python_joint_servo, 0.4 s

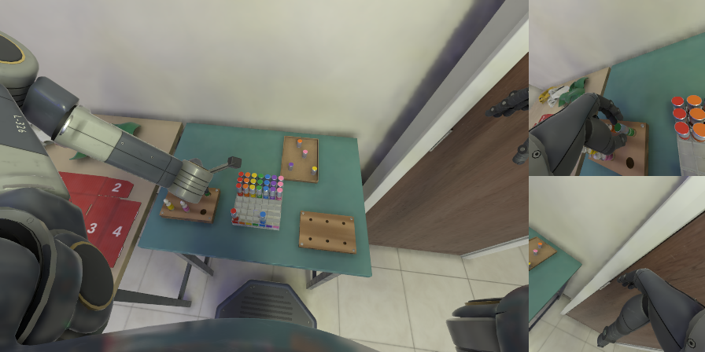R joints 82 75 -54 100 73 -91 8, 452 -420 1211, 0 0 -100, 100 0 0, 96, tips 15 -12 123, 21 106 124, 4 106 125, -13 107 122, -28 104 102. L joints 35 96 -139 118 -144 70 -38, 405 226 951, 0 -1 -100, -83 -56 0, 23, tips 15 -28 124, 24 -66 126, 6 -66 125, -10 -40 66, -22 -39 59. Torso joints 701. Base. Head 7 59. Camera 101 7 1547, 51 6 -86, 12 -99 0
right.servo_j([1.424, 1.316, -0.943, 1.750, 1.278, -1.582, 0.145])
right.gripper.move(0.096)
right.move_thumb(0.015, -0.012, 0.123)
right.move_index(0.021, 0.106, 0.124)
right.move_middle(0.004, 0.106, 0.125)
right.move_ring(-0.013, 0.107, 0.122)
right.move_little(-0.028, 0.104, 0.102)
left.servo_j([0.616, 1.675, -2.428, 2.054, -2.516, 1.217, -0.672])
left.gripper.move(0.023)
left.move_thumb(0.015, -0.028, 0.124)
left.move_index(0.024, -0.066, 0.126)
left.move_middle(0.006, -0.066, 0.125)
left.move_ring(-0.010, -0.040, 0.066)
left.move_little(-0.022, -0.039, 0.059)
torso.move(0.701)
base.move(0.000, 0.000, 0.000)
head.move(0.118, 1.028)

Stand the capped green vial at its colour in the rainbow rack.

left.servo_j([0.604, 1.662, -2.435, 2.042, -2.519, 1.226, -0.670])
left.gripper.move(0.011)
left.move_thumb(0.015, -0.035, 0.124)
left.move_index(0.024, -0.058, 0.126)
left.move_middle(0.006, -0.059, 0.125)
left.move_little(-0.022, -0.039, 0.060)
